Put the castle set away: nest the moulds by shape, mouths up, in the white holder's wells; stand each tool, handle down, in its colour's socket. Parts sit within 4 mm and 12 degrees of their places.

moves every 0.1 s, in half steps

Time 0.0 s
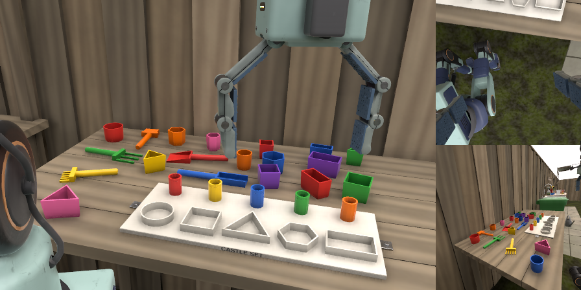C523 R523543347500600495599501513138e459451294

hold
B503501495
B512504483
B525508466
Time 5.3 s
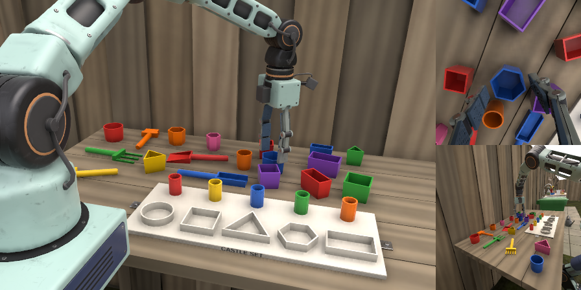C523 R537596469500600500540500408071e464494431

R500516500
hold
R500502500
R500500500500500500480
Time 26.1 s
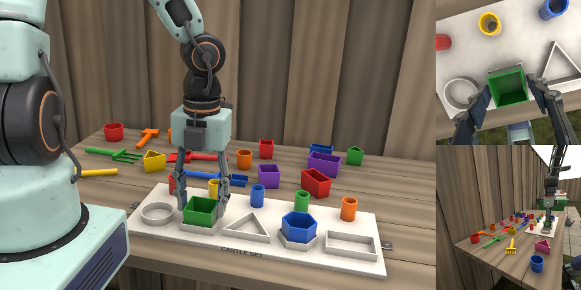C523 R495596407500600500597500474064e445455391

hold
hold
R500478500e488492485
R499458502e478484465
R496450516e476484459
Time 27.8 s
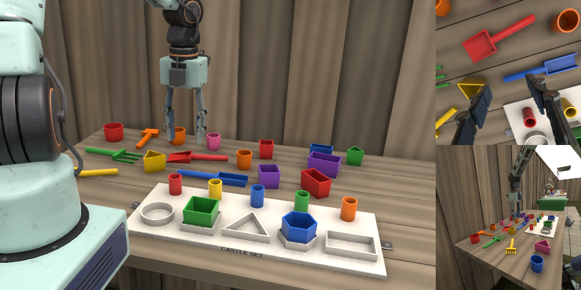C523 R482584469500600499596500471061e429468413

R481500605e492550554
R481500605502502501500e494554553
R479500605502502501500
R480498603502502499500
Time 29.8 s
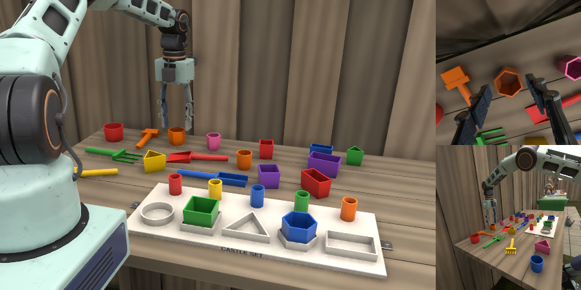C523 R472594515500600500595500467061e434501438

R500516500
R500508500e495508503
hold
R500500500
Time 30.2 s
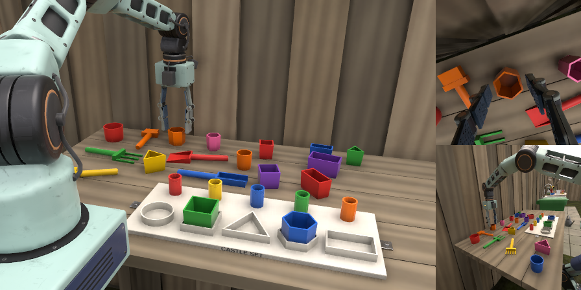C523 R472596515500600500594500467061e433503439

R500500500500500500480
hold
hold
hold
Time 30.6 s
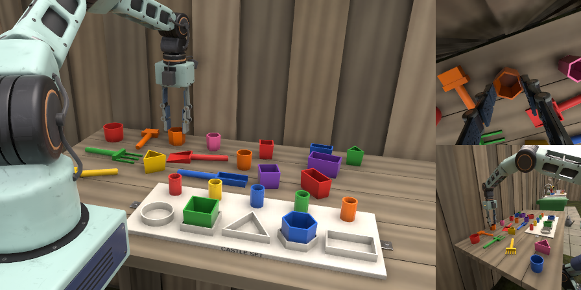C523 R472596515500600500594500467045e433503439

hold
hold
R500500500500500500495
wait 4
R500478500
R502452499
R507424488500498500500
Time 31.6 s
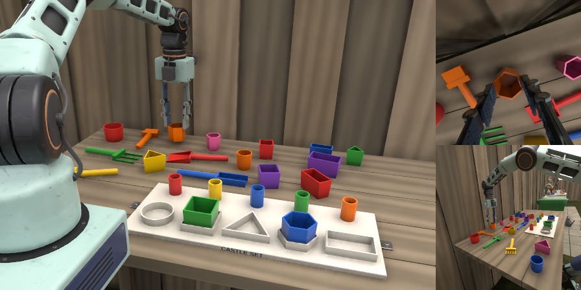C523 R472591515500600500595500467045e434500438

R515414473500496500500
R529420447500492500500
R540442425498488501500e495432458
R548466410498486501500e496436455
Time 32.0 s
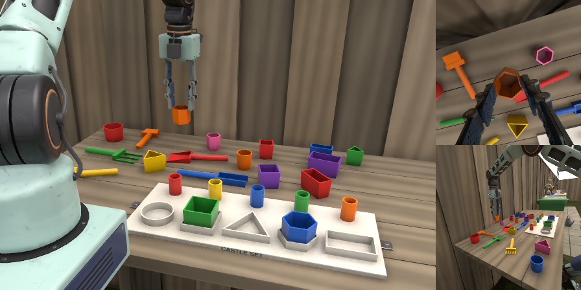C523 R478575504500600501596500473045e433486430

R553484405498486501500e503442456
R554494400498486501500
R554498402498486501500
R554500402498486499500
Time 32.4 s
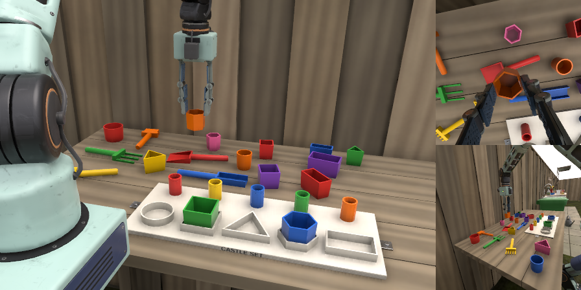C523 R489573483499600501599501483045e435474420

R554500402498484499500
R552500403500484500500
R554500402500486500500e523468461
R555500404498486501500e522474465
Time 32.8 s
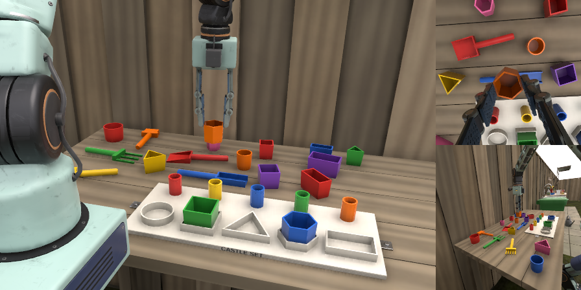C523 R501573462500600501600500495045e440465410

R552502403498486499500e525476464
R553500405499486498500e527478462
R554500402500484500500e529480463
R553500405498486501500
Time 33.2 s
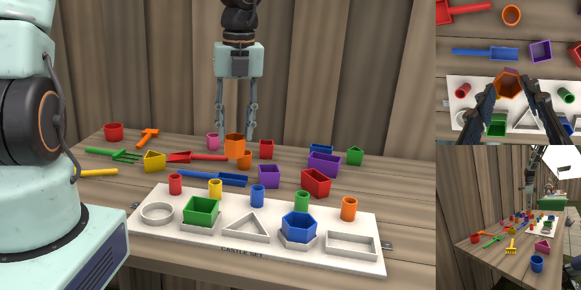C523 R513573441500600501600500506045e446460402

R553500405498486499500
R552500403499486498500
R552500403500486500500
R554500402498486501500
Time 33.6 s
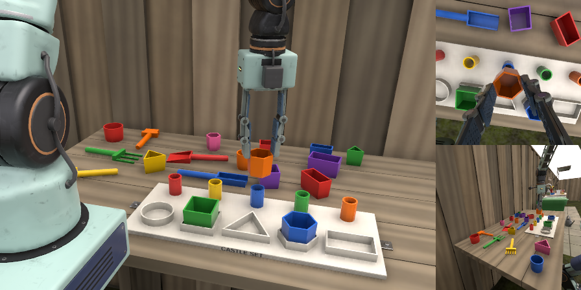C523 R525573419500600501599500517045e453457394

R553500407498486501500
R550504410499490498500
R548508417499494498500e533506493
R535516439e528510505
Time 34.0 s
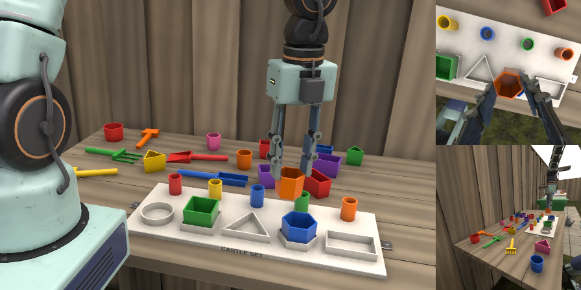C523 R536574399500600501597500525045e461458390

R521522463
R508516483
hold
hold
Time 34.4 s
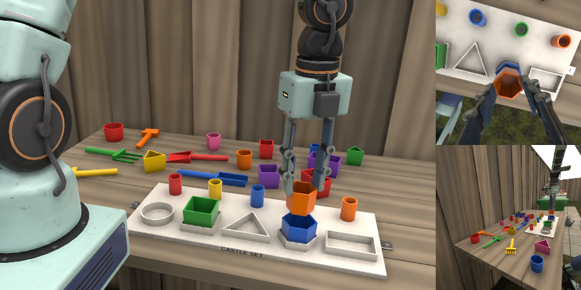C523 R539577394500600500597500525045e465459391

R500498500500498500500
hold
R500500500
R500504500
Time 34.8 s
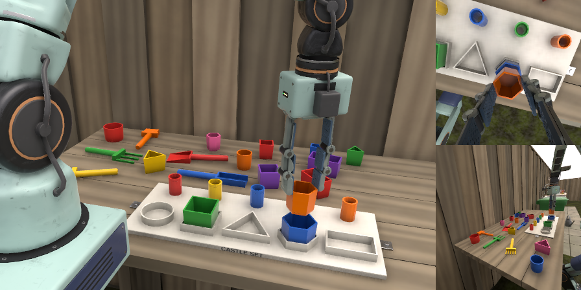C523 R539577394500600500597500526045e465459391

R501516498
R503532495
R501540498
R502540499
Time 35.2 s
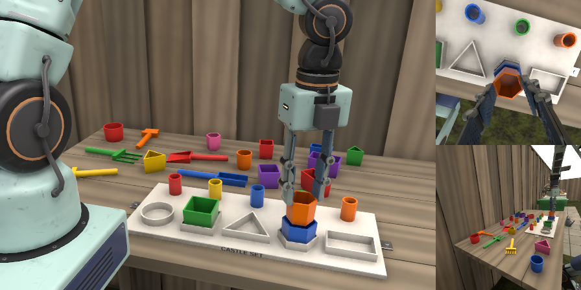C523 R539583394500600500597500526045e468461393

R500540500
R500538500
R500530500
R500520500
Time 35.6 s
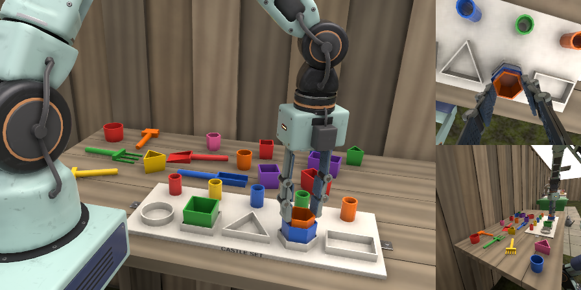C523 R539591394500600500597500526045e472464396

hold
R500502500500500500510
R500500500500500500506
hold
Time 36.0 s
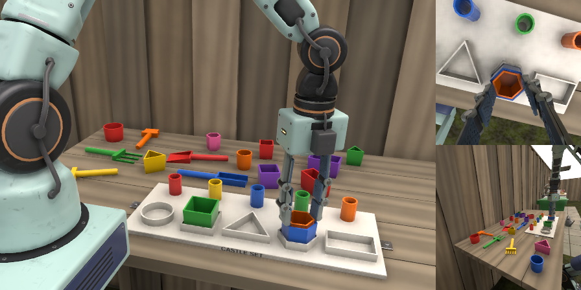C523 R539592394500600500597500526051e472464396

hold
hold
hold
R500482500
R500464506501502502512
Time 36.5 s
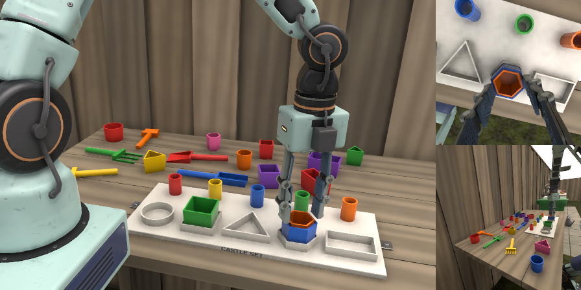C523 R539589394500600500597500526051e472464396

R496462530e474492505
R493472558500506500500
R490486586500510500500
R490494600500512500500
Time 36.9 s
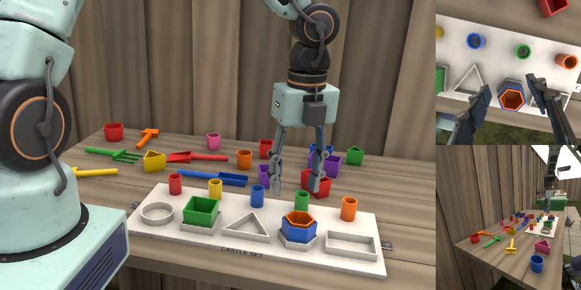C523 R537584408499600500598500520063e467463398

R488498609500514500500
R489500611500514500500e481526551
R488500609500514500500e481530553
R488502609500514500500
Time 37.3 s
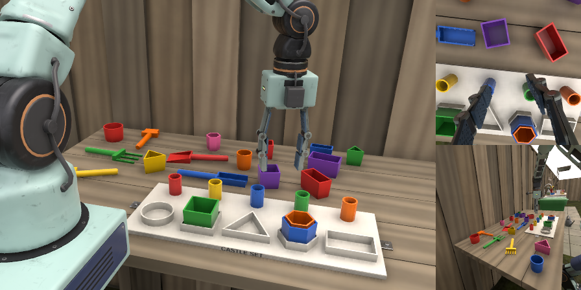C523 R535584429500600500599501511063e462469409

R488504603500514500500
R490510594502510499500
R492518571502506499500
R497522542
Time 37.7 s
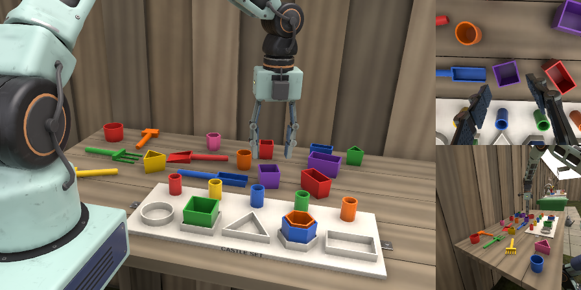C523 R533587450500600499600500503063e461476418

R498514517
hold
hold
R502500499
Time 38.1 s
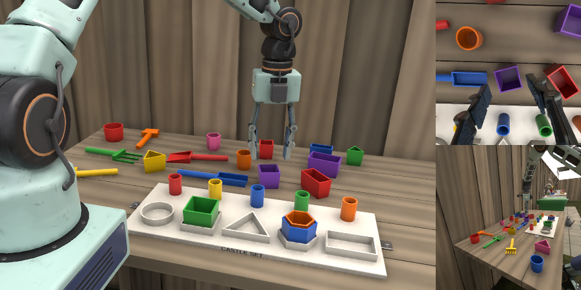C523 R533588451500600500600500503063e462477419

R502502499
R500512500
R499524498
R499530498e499514513
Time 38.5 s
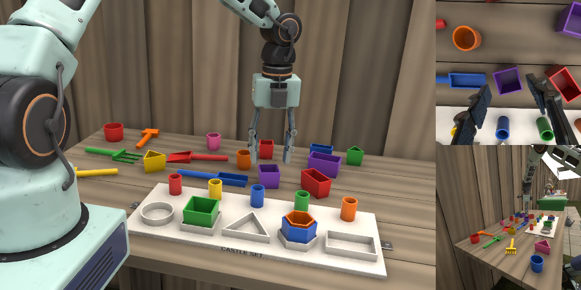C523 R533592451500600500600500503063e462478419

R500528500
R499522502
R500514500
hold
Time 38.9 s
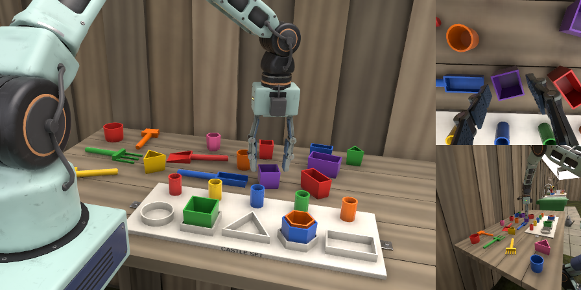C523 R533596451500600500600500503063e463481422

R500502500
R500500500499500498480
hold
R500500500500500500500
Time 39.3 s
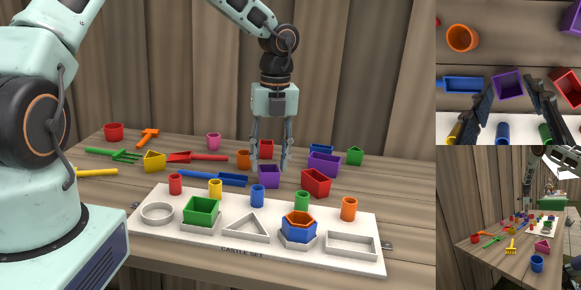C523 R532596451500600500600500503048e462481422

hold
R500500500500500500494
hold
hold
hold
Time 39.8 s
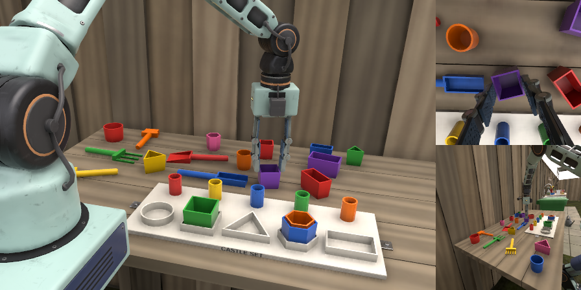C523 R532596451500600500600500503046e462481422

R500478500
R499454498
R496434493500504500500
R488428485500506500500
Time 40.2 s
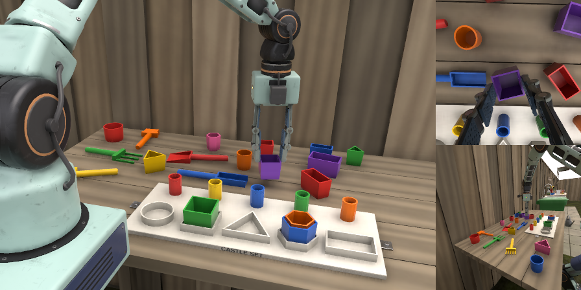C523 R532587450501600500600499502046e460476418

R473432470501508502500
R461444455501512502500
R448462437499514502500e451452451
R436476426498514501500e447452444
